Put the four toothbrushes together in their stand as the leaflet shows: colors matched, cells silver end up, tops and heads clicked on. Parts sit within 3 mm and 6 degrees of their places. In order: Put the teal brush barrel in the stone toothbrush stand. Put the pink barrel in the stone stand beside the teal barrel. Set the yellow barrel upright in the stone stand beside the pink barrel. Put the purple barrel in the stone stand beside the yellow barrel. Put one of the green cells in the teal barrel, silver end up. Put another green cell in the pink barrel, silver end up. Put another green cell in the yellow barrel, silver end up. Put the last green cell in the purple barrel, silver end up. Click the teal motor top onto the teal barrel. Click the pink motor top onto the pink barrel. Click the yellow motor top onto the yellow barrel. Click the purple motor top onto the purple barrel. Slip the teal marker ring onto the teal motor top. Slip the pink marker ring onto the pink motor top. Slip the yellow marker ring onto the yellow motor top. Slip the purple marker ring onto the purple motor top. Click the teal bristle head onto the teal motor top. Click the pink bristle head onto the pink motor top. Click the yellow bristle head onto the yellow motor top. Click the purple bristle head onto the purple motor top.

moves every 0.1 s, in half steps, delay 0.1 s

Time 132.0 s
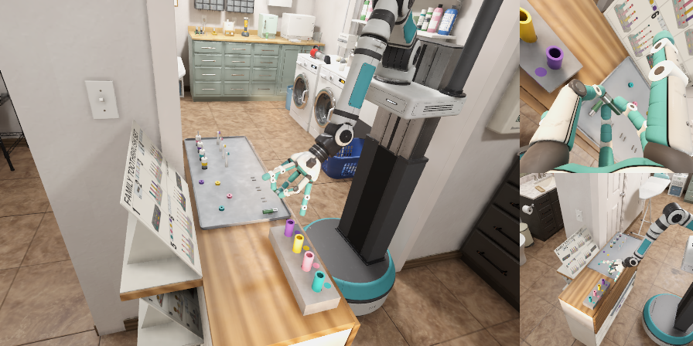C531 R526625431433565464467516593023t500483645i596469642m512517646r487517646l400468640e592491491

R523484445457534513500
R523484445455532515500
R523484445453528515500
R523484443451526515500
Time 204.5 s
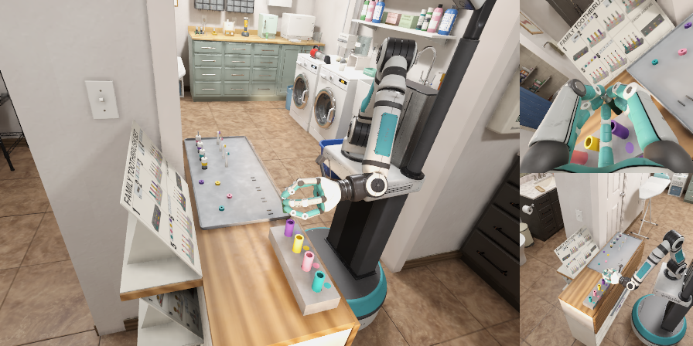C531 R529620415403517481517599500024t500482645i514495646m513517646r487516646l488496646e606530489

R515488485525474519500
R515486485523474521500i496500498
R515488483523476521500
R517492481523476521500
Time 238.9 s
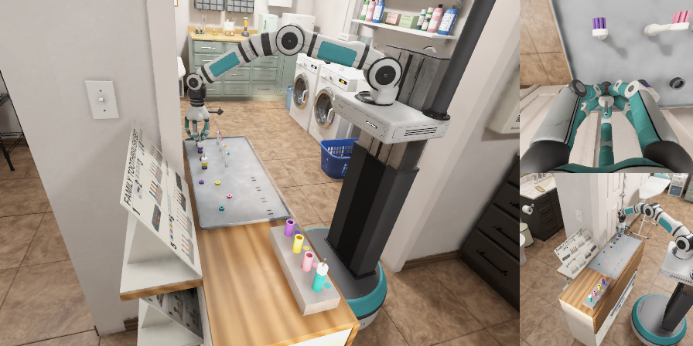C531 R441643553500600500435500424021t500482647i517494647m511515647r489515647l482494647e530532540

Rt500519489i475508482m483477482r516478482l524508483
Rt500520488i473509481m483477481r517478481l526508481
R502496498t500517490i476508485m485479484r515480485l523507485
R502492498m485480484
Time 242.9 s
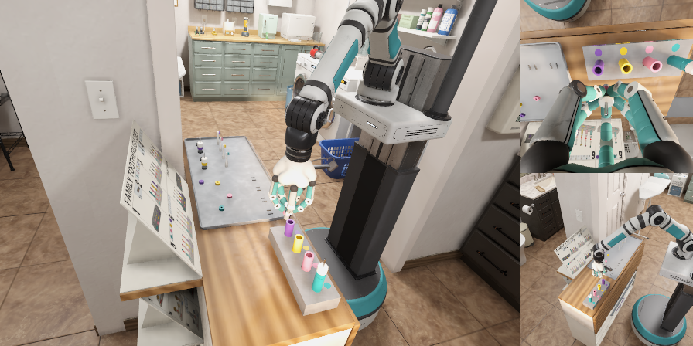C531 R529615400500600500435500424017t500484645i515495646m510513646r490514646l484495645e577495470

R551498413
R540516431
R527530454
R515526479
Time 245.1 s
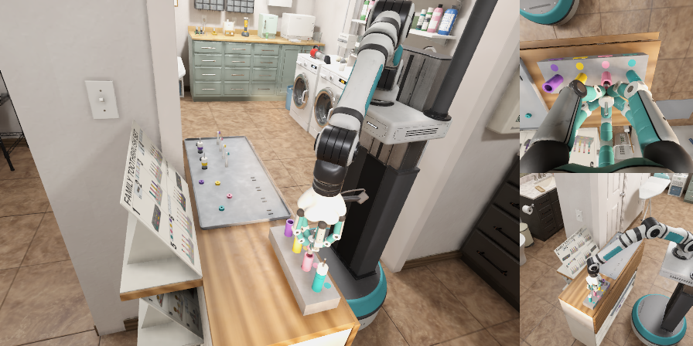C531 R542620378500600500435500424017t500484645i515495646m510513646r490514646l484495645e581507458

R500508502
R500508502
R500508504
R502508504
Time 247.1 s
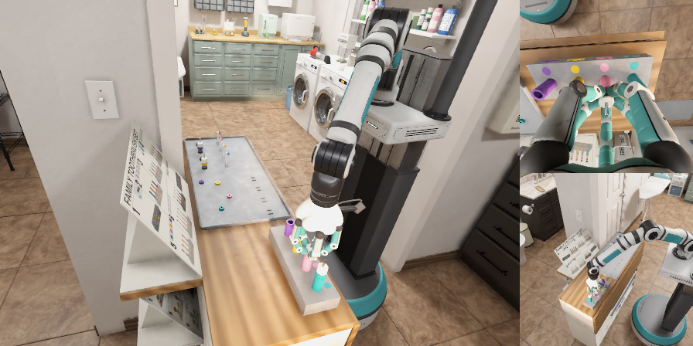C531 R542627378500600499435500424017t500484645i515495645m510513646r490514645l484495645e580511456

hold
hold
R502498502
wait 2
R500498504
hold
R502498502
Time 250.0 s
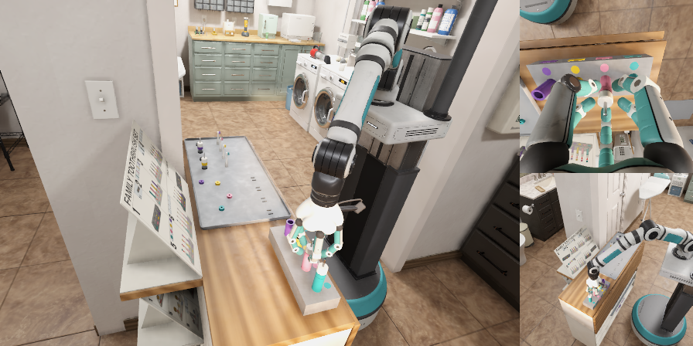C531 R542627378500600499435499424038t500473646i526491647m516522646r483522647l474492646e580510457

R498440508
R486428527500500500500
R469434554
R454454575500498500500
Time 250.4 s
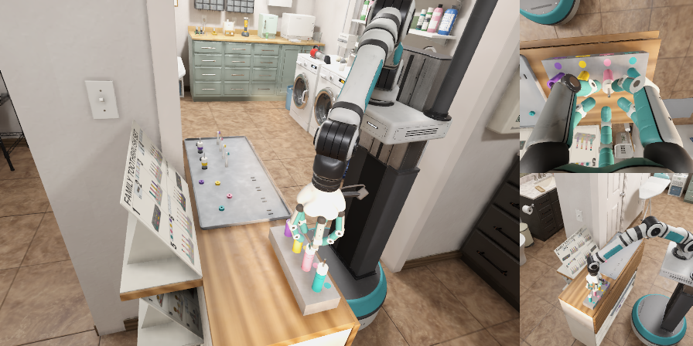C531 R540616381500600500435500424038t500473646i525492647m516522647r484522647l474492647e581503460

R447478585
R445494587
R445502589
R445506589500498500500
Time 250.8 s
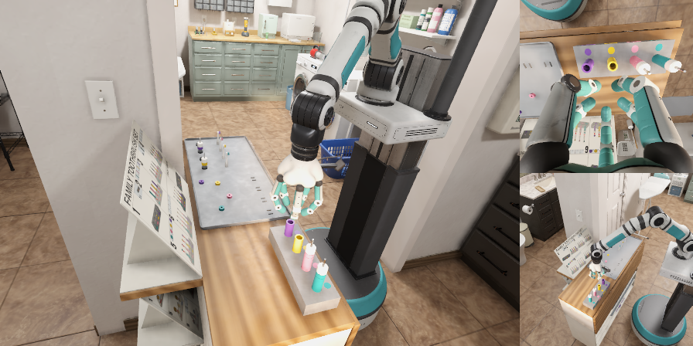C531 R528610398500600500435500424038t500473646i525492647m516522647r484522647l474492647e577494470

R445508589
R443508590
R443510592
R445508589502498500500
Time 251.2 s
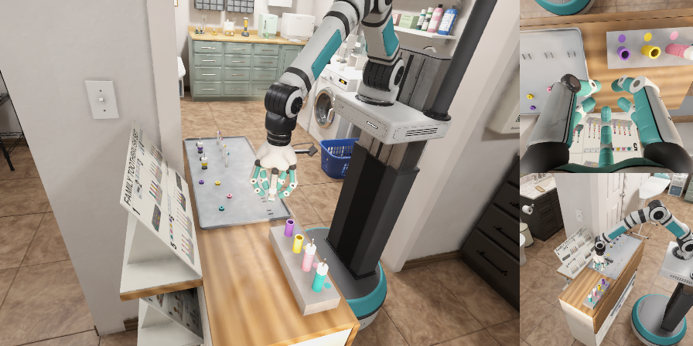C531 R515612417500600499436500423038t500473646i525492647m516522647r484522647l474492647e571490479

R445508589
R445508589500498502500
R445510589
R445510589500498500500
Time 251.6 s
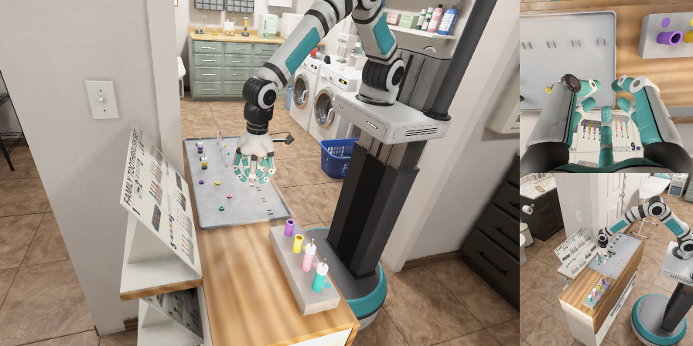C531 R502615436500600500437500422038t500473646i525492647m516522647r484522647l474492647e565489487

R445510589
R443508590
R443508590500498502500
R445508589
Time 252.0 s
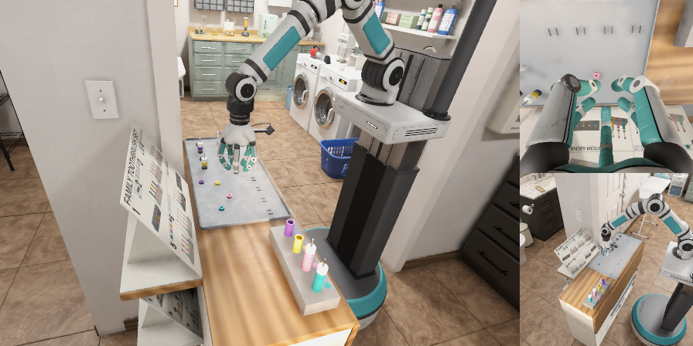C531 R489617455501600499438500422038t500473646i525492647m516522647r484522647l474492647e558491495

R447508589
R445508589502498500500
R443508590
R445510589
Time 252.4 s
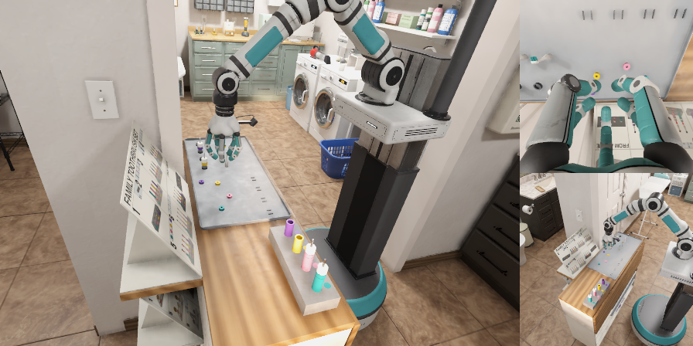C531 R476619474500600500439500421038t500473646i525492647m516522647r484522647l474492647e551494503

R445510589
R445510589
R447512587500498502500
R458524569
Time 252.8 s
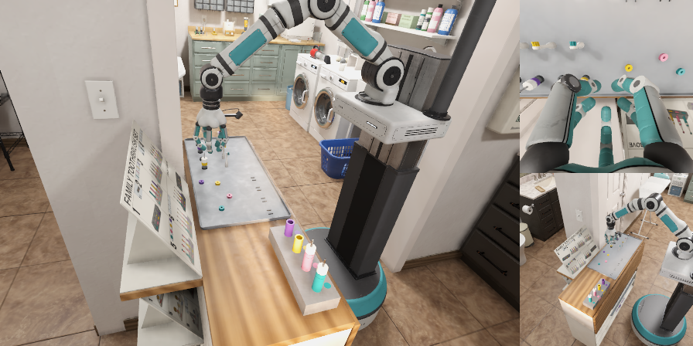C531 R463622494501600500439500420038t500473646i525492647m516522647r484522647l474492647e544500512

R473536548
R487532525
R496516508
R502504500
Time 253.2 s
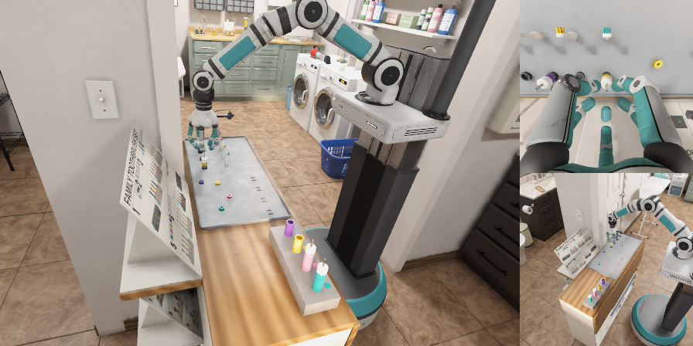C531 R456629505500600500440500420038t500473646i525492647m516522647r484522647l474492647e539507517

R502500500
hold
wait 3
R502498500
R504498498
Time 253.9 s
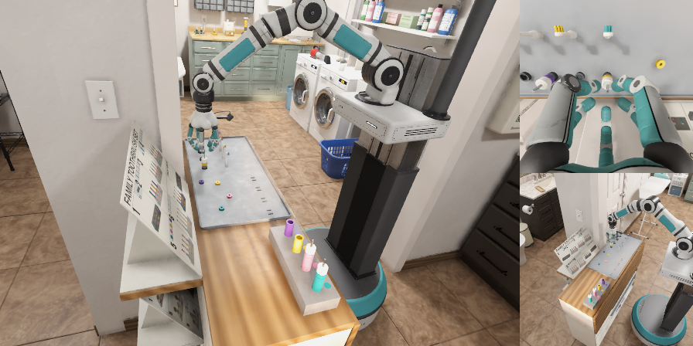C531 R456630505500600500440500420038t500473646i525492647m516522647r484522647l474492647e538508517

hold
hold
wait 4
R502502502
R502508500
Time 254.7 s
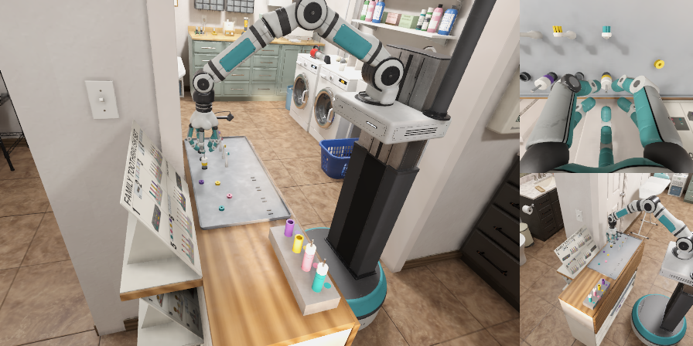C531 R456630504500600500440500420038t500473646i525492647m516522647r484522647l474492647e539508516

R500526500
R500542500
R500550500
R500546500
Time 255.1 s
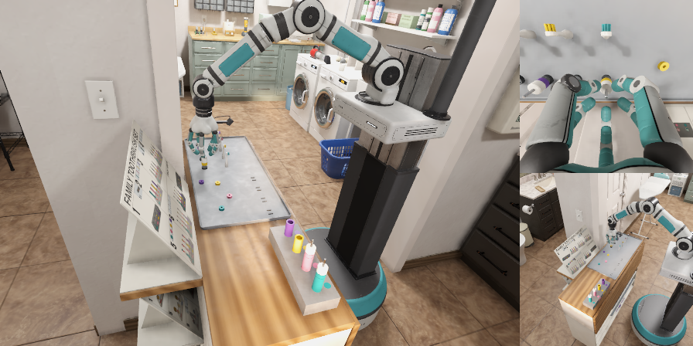C531 R456636504500600500440500420038t500473646i525492647m516522647r484522647l474492647e537511516

R502532502
R502514502
hold
hold
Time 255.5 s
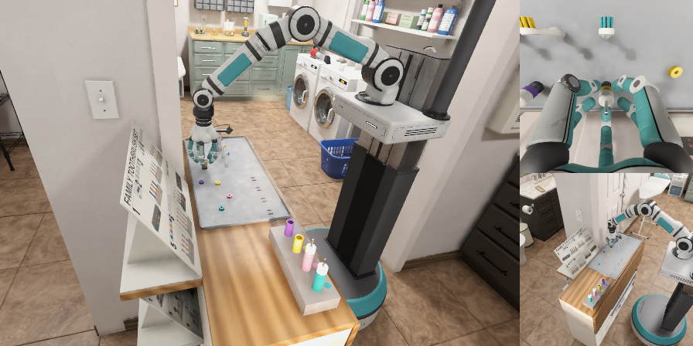C531 R456643504500600500440500420038t500473646i525492647m516522647r484522647l474492647e534516516

hold
Rt500503501i496501500m498496500r503497500l503501500
Rt500504501i495502500m497495500r503496500l505501500
Rt500505500i495502500m497495500r503496500
Rt500506500i495502500m496495500r503495500l505502500
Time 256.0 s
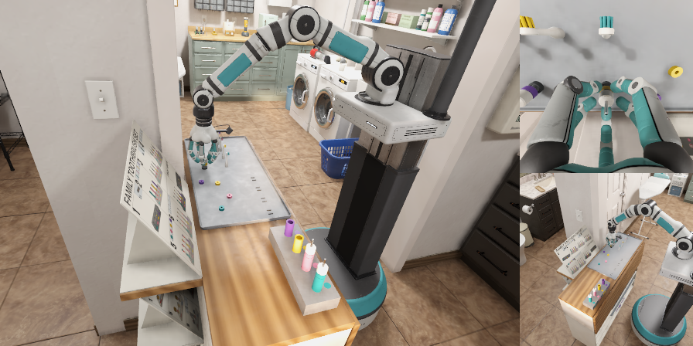C531 R456643504500600500440500420030t500477647i521493647m513518647r486519647l478493647e534516516

Rt500506500i495502500m496495500r503496500l505502500
Rt500505500i494502500m496495500r504495500l505502500
Rt500506500i494502500m496494500r504495500l505502500
Rt500502499i498500499m498497498r501499499l501500499
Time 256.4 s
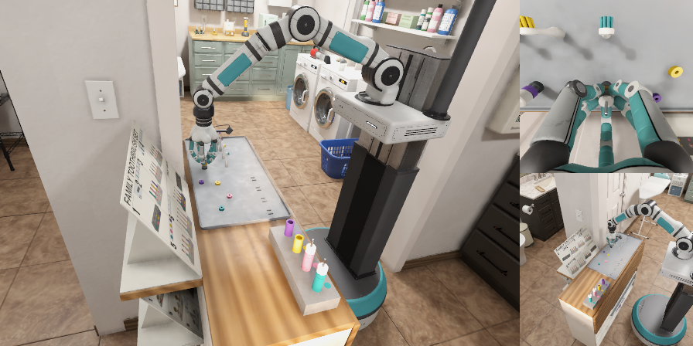C531 R456643504500600500440500420021t500482647i517494648m511515648r489515648l482494647e535516516

Rt500511494i485505491m490486490r509488491l514504492
Rt500520487i473509480m483476479r517477480l526508481
Rt500527481i466511472m478470471r521471472l534511473
Rt500526482m479471472r521472473
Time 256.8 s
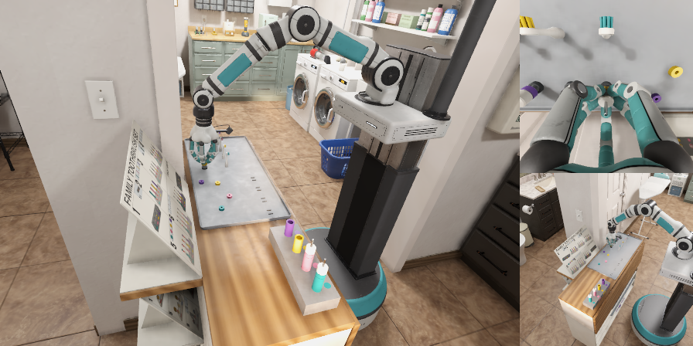C531 R456643504500600500440500420017t500484646i515495646m509513647r490514646l484494646e534516516

R502494500i468510474
R502490500l532511475
R506474496
R513454485
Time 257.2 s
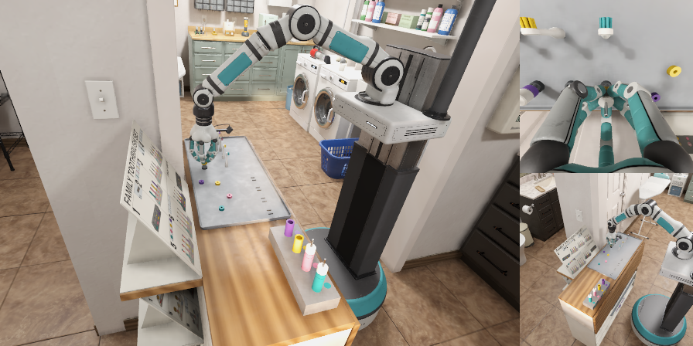C531 R456642504500600500440500420017t500484646i515496646m509514647r490514646l484494646e535516516

R528450464
R546462437
R559476418
R563482414
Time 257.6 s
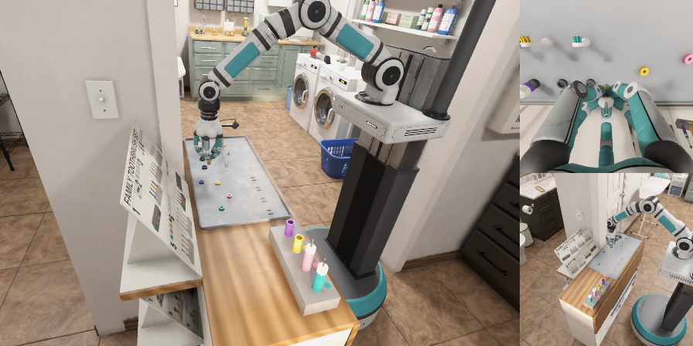C531 R463633494500600500440500420017t500484646i515496646m509514647r490514646l484494646e540506512

R563482414
R561482416
R561482416m480470472r520471474l532512475
R561482416
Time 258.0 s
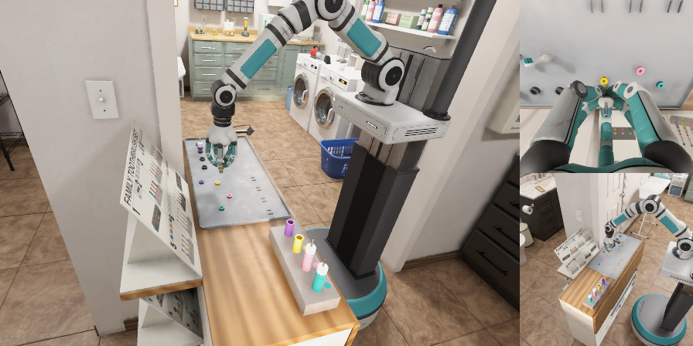C531 R477629475500600500440500420017t500484646i515496646m509514647r490514646l484494646e547499503

R561482416
R561482416
R563484416
R561482416
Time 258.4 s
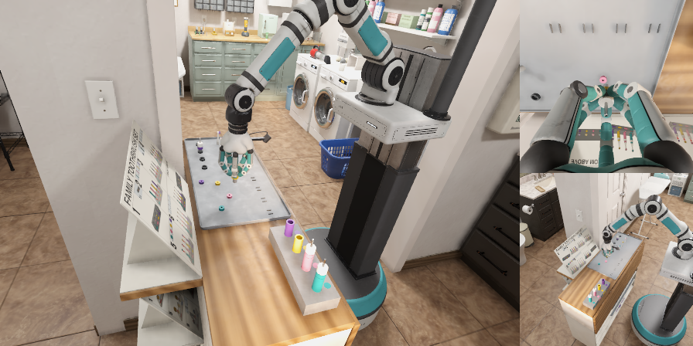C531 R493625453499600500440500420017t500484646i515495646m509513647r490514646l484495646e557493492

R561482418
R561482418
R561482416
R561482416
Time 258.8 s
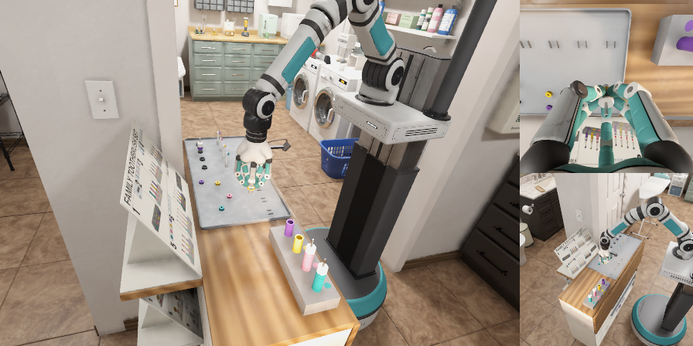C531 R507622434500600500440500420017t500484646i515495646m509513647r490514646l484495646e565491484

R561482416
R559482416
R561482418
R561482418
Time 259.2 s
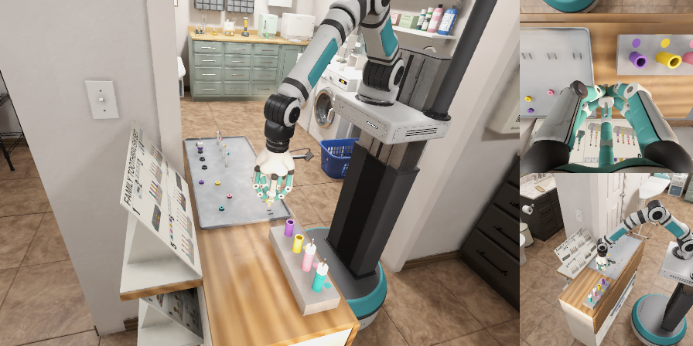C531 R519619418500600500440500420017t500484646i515495646m509513647r490514646l484495646e571492478

R561482416l531513475
R561482416
R554494427500502500500
R541516445
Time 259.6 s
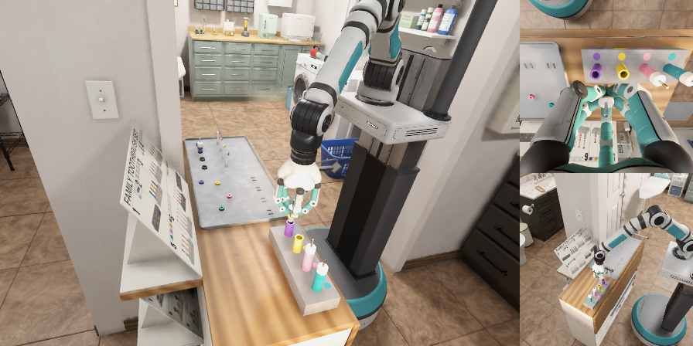C531 R534616397499600501440500420017t500484646i515495646m509513647r490514646l484495646e579495468

R526524466
R511518489
R502508502
R500502504
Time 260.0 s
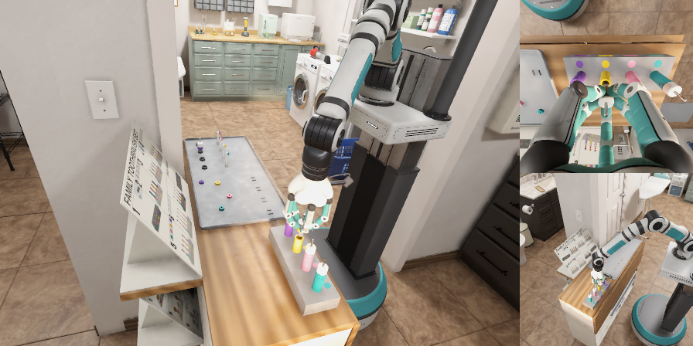C531 R537620393500600501439501421017t500484646i515495646m509513647r490514646l484495646e579499465

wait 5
R500496504
hold
R500496504
hold
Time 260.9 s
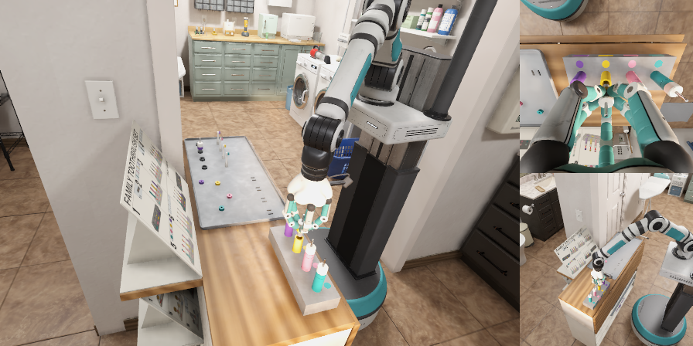C531 R537620393500600500439500420017t500484646i515495646m509513647r490514646l484495646e579499465

hold
hold
Ri468509475r519470473
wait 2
R502500504t500522485i471508478m481473475r518473476l529512478
R504504504t500518489i477506485m485478482r514478483l522511485
R504508504
R502510504
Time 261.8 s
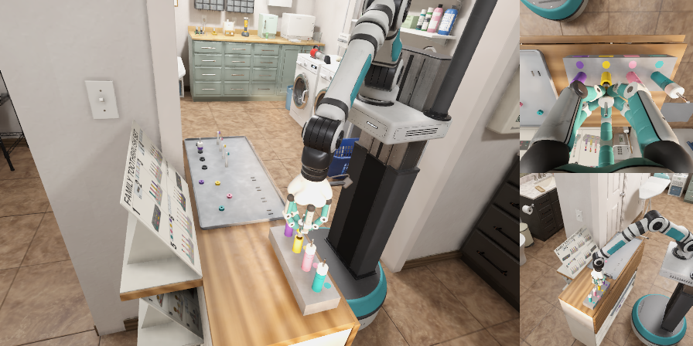C531 R537622393500600500439500420017t500484646i515495646m509514647r489514646l483495646e579499465

R502508504l523511484
R502508504
R502510502
R500510502
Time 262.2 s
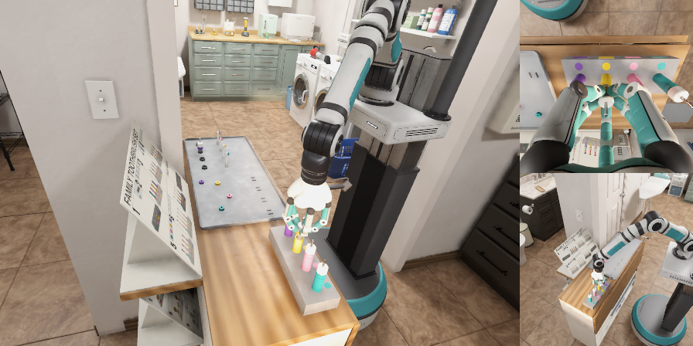C531 R537624393500600501439500420017t500484646i515495646m509514647r489514646l483495646e579500464

R500508502
R500508504
R502508504
R502508502
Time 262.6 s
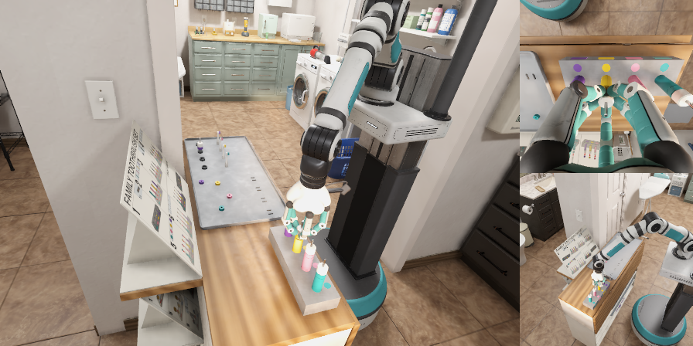C531 R537627393500600501439500420017t500484646i515495646m509514647r489514646l483495646e578501463

R502508502
R502512504t499520487i474508482m483475479r516475480l526511481
R502516504t499523485i471509478m481473475r518473476l529512478
R502520504t499525483i468510475m479470472r519471473l531513475
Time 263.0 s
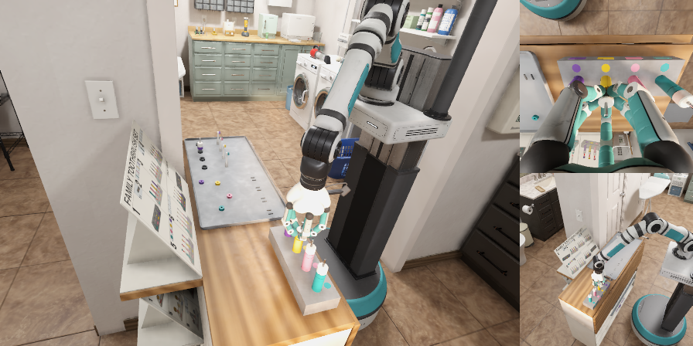C531 R537627393499600500439500420017t500484646i515495646m509513647r490514646l484495646e578502463

R502526506
R502528506i468510474m479471472r521472474l532510475
R500498502500500500500
R502498504
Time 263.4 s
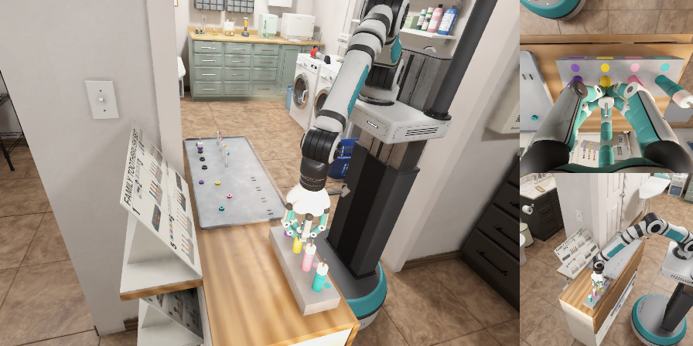C531 R537627393499600500439499420017t500484646i515495646m509513646r490514646l484495645e578503462

hold
hold
hold
hold
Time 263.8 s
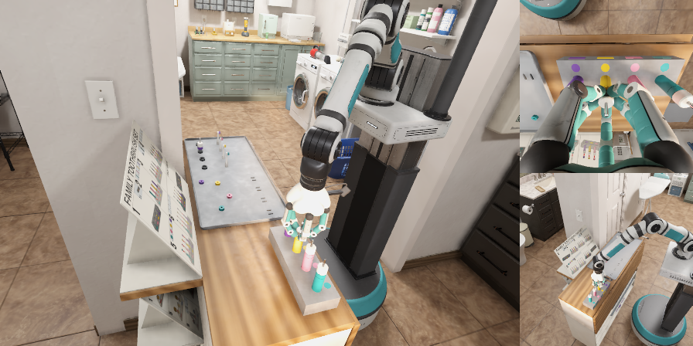C531 R537627393499600500439499420017t500484646i515495646m509513646r490514646l484495645e578502463

R502498502
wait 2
R500498504
hold
R502498502
hold
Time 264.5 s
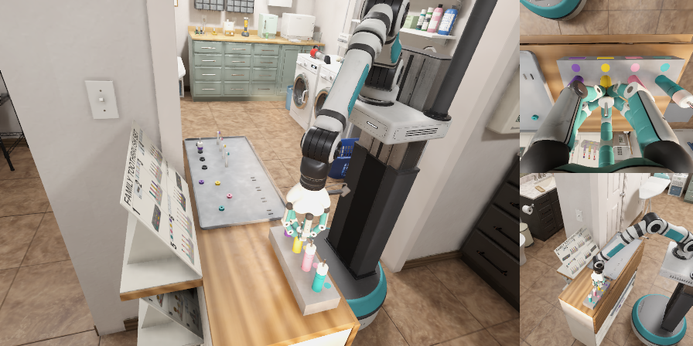C531 R537627393499600500439500420017t500484646i515495646m509513646r490514646l484494645e578502463

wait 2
Rt500518489i476508483m485478482r515479483l524508484
Rt500505497i492502496m495493496r505493496l508503496
Rt500499500i501500500m500500501r500500501l500500501
Rm500501500r500501500l499500500
Rm500500499
Rt500500499i500500499m500500499r500500499l500500499
Rt500497499i502499499m502502499r498502499l498499499
Rt500492499i508497499m505507499r496506499l493498499
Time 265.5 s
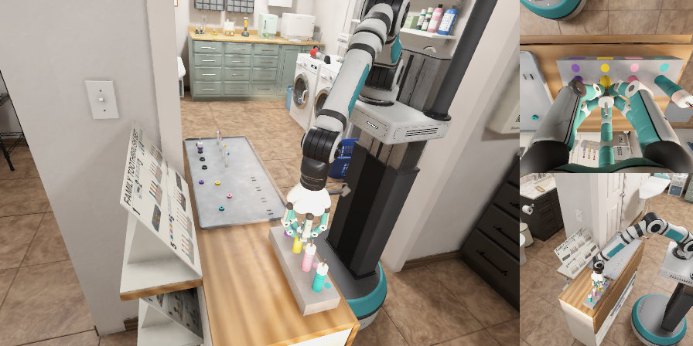C531 R537627393499600500439499420022t500481646i517495646m510515647r489516647l481494646e578502463

Rt500490500i510497500m507509499r494508500l490497500
Rt500494501i507498501m505506500r496505501l493498501
R500496504m502502501r498502501l497499501
R500492506l501500501
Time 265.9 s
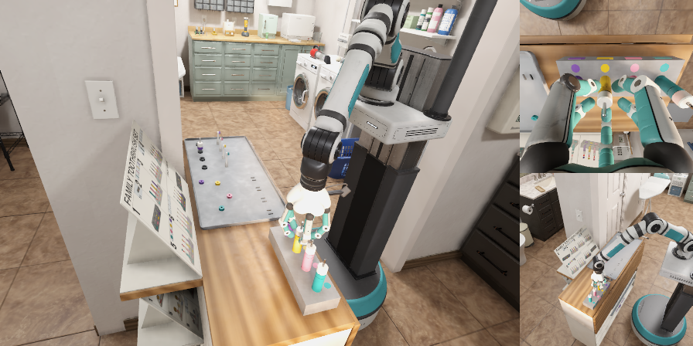C531 R537627393499600500439499420040t500472646i526492646m516523646r484523647l473491646e578502463

R500482506500500498500
R500456506
R497432512
R482428537
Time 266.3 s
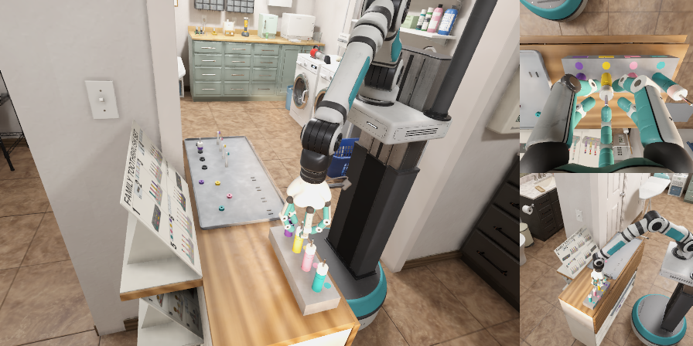C531 R537619394500600500439500420039t500473647i526492646m516522647r484522647l475491647e579497466

R464438564
R451460583
R447484591
R445498593
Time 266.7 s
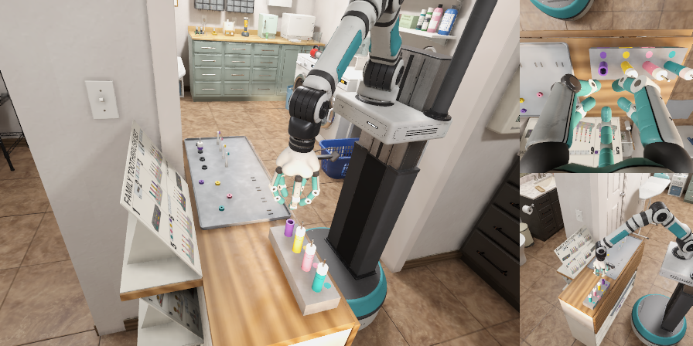C531 R528610408500600500439500420039t500473647i526492646m516522647r484522647l475491647e578490474

R445504593
R445508593
R445508593
R445506593
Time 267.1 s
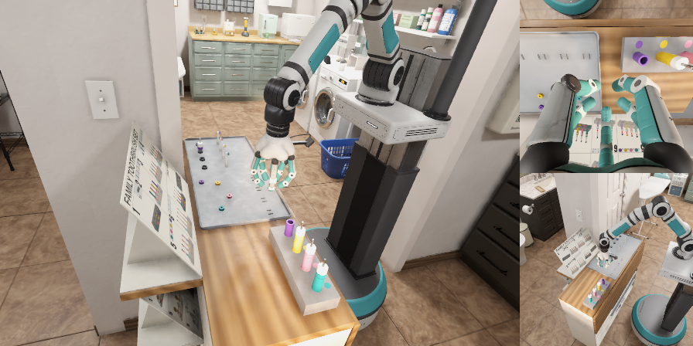C531 R514612430500600500439500420039t500473647i526492646m516522647r484522647l475491647e571485486

R445508593
R448508595
R446508595
R445508593
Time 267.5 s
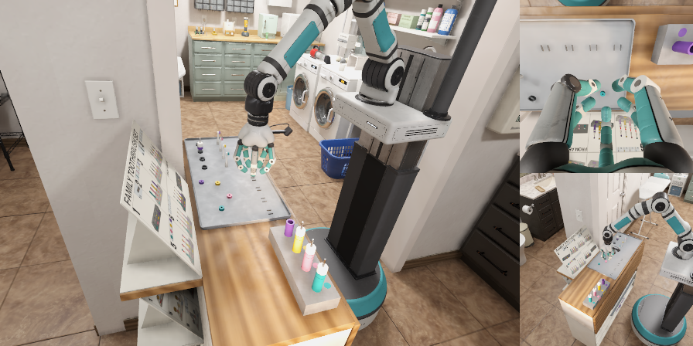C531 R502613448500600500439500420039t500473647i526492646m516522647r484522647l475491647e567485492

R445508593
R445508593
R445508593
R445508593
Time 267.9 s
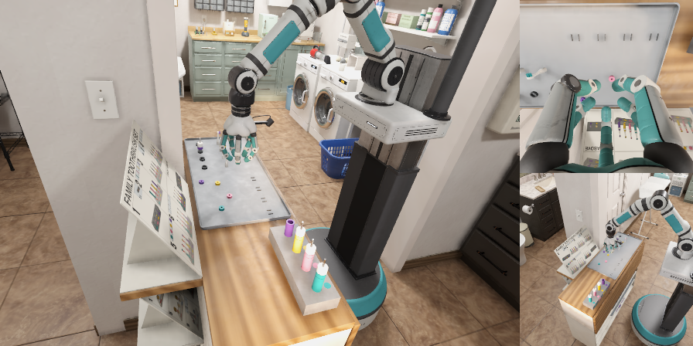C531 R490616468501600500439500420039t500473647i526492646m516522647r484522647l475491647e560486500

R445508593
R445508593
R447508593
R447508593
